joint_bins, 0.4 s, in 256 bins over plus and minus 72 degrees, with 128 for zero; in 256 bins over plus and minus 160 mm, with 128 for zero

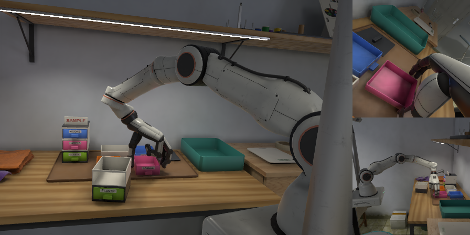R joints -20 63 51 -65 105 94, 742 113 49, 0 -1 -100, -16 -99 1, 106, tips 21 3 177, 33 130 178, 9 131 178, -14 57 94, -30 56 84. Torso joints 507. Base. Camera -260 461 421, 90 -41 -17, -40 -91 7

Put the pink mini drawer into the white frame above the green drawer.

128 129 128 128 127 129 198 128 126 128 128 130 128 128 128 128 128 128 130 128 128 129 128 128 128 128
